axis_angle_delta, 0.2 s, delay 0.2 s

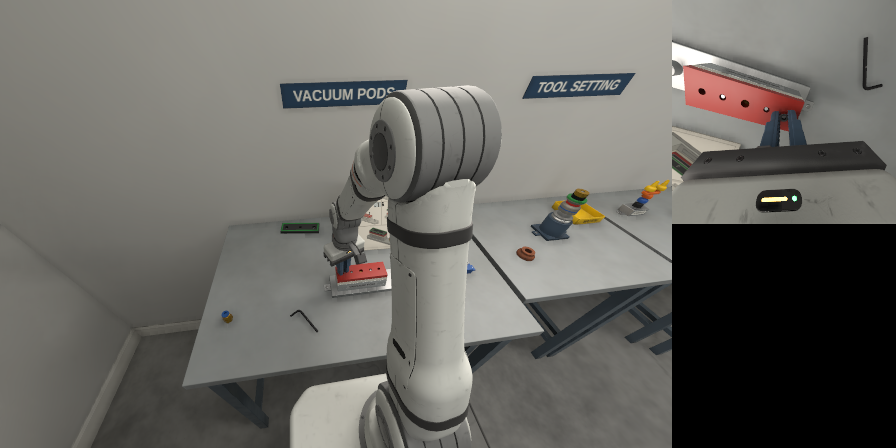R 456 49 90, 0 1 -100, -38 92 1, 11. Base. Camera 6 138 691, 74 -11 -67, -15 -99 0

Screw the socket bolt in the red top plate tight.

position: 0.0 -0.2 0.1; rotation: -0.01 0.00 1.00 40.1; gripper: 2.6
base: 0.0 0.0 0.0
